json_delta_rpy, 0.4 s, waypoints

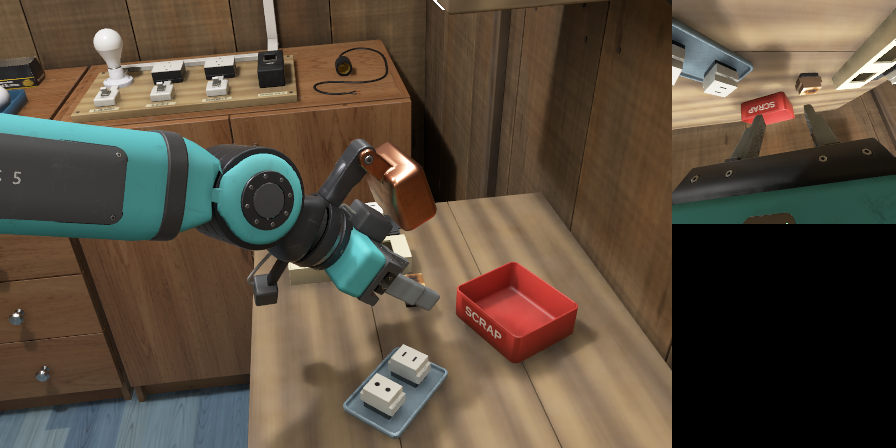R 562 -175 873, 66 -31 -69, 43 91 0, 55. Camera 137 -481 1290, 60 58 -55, 66 -75 -6

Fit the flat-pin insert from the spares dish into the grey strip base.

{"arm": {"position": {"x": -74.7, "y": -49.7, "z": -0.6}, "rotation": {"roll": -2.1, "pitch": -4.4, "yaw": 29.6}}}
